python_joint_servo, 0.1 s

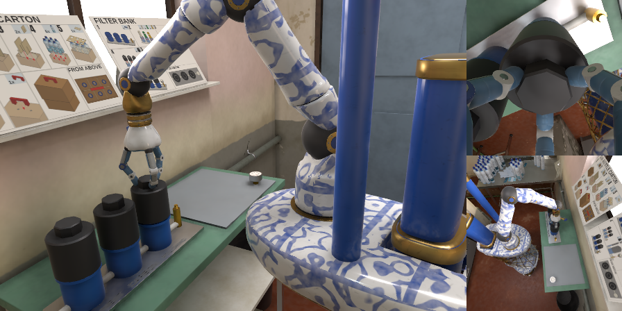R joints -50 25 -26 104 13 53 154, 450 219 203, 1 0 -100, -72 -70 -1, 43, tips 0 -29 146, 26 15 146, -24 15 146. Torso joints 564. Base. Camera -276 679 541, 64 -70 -32, -75 -66 -5
arm.servo_j([-0.868, 0.434, -0.446, 1.818, 0.224, 0.930, 2.696])
arm.gripper.move(0.043)
arm.move_thumb(0.000, -0.029, 0.146)
arm.move_index(0.026, 0.015, 0.146)
arm.move_middle(-0.024, 0.015, 0.146)
torso.move(0.564)
base.move(0.000, 0.000, 0.000)

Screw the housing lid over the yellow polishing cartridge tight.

arm.servo_j([-0.896, 0.435, -0.474, 1.817, 0.226, 0.933, 2.811])
arm.gripper.move(0.027)
arm.move_thumb(0.000, -0.005, 0.135)
arm.move_index(0.000, -0.003, 0.131)
arm.move_middle(0.001, -0.005, 0.130)
